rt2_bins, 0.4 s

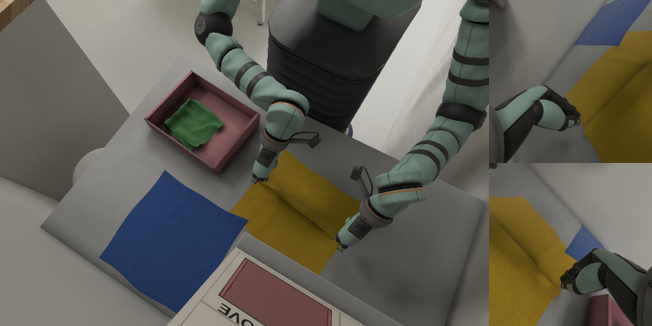R 451 62 858, -4 0 -100, 100 -3 -4, 0, tips 12 35 104, 18 42 106, 3 43 105. L 474 290 860, -4 1 -100, -100 9 4, 0, tips 12 -36 104, 18 -44 106, 3 -43 105. Base. Camera 674 181 1598, -28 -23 -93, -57 82 -3

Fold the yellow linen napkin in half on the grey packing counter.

0 128 129 122 128 126 128 117 129 107 128 128 146 128 128 145 128 127 127 121 128 125 128 119 129 149 129 128 108 129 129 110 128 128 128 128
